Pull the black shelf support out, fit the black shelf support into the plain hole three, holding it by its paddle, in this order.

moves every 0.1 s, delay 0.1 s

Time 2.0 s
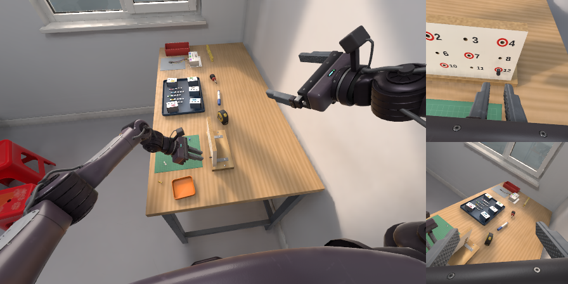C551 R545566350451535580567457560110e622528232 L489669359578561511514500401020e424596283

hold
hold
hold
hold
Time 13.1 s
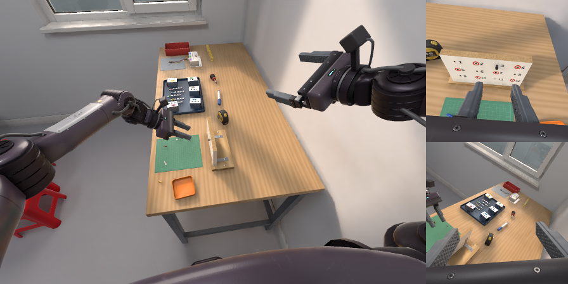C551 R545566350451535580567457560110e622528233 L478643370578562511514500401040e412575288

hold
hold
hold
hold
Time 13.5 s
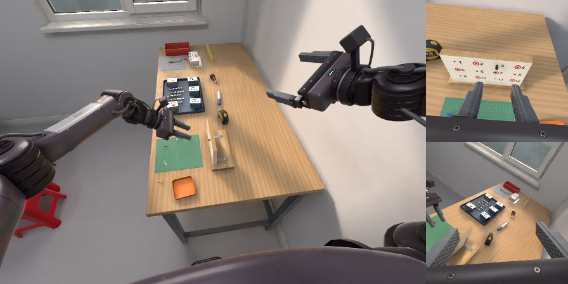C551 R545566350451535580567457560110e622528233 L478643370578562511514500401040e412575288

done
